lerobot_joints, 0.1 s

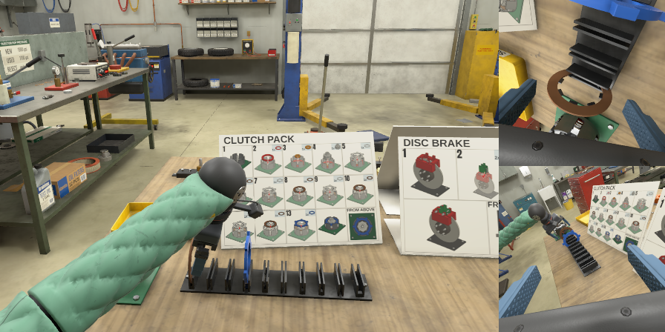R joints 62 57 -34 121 -76 48 -2, 702 -169 1122, 39 89 -22, 90 -42 -14, 110. L joints 76 65 -64 107 -119 96 -57, 805 481 900, 39 25 -89, -92 11 -37, 110. Torso joints 462. Base. Camera 61 390 1359, 94 -2 -35, -2 -100 -1
{"right_j1.pos": 61.6, "right_j2.pos": 56.7, "right_j3.pos": -34.1, "right_j4.pos": 121.3, "right_j5.pos": -76.2, "right_j6.pos": 47.9, "right_j7.pos": -1.9, "right_grip.pos": 100, "left_j1.pos": 76.1, "left_j2.pos": 64.7, "left_j3.pos": -63.6, "left_j4.pos": 107.5, "left_j5.pos": -118.6, "left_j6.pos": 95.6, "left_j7.pos": -56.9, "left_grip.pos": 100, "t1.pos": 461.7, "forward.pos": 0.0, "left.pos": 0.0, "turn_left.pos": 0.0}

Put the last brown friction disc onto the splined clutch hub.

{"right_j1.pos": 61.6, "right_j2.pos": 56.7, "right_j3.pos": -34.1, "right_j4.pos": 121.3, "right_j5.pos": -76.2, "right_j6.pos": 47.9, "right_j7.pos": -1.8, "right_grip.pos": 100, "left_j1.pos": 75.8, "left_j2.pos": 64.7, "left_j3.pos": -63.7, "left_j4.pos": 107.3, "left_j5.pos": -118.7, "left_j6.pos": 95.3, "left_j7.pos": -57.0, "left_grip.pos": 100, "t1.pos": 461.6, "forward.pos": -0.2, "left.pos": -0.2, "turn_left.pos": 0.0}
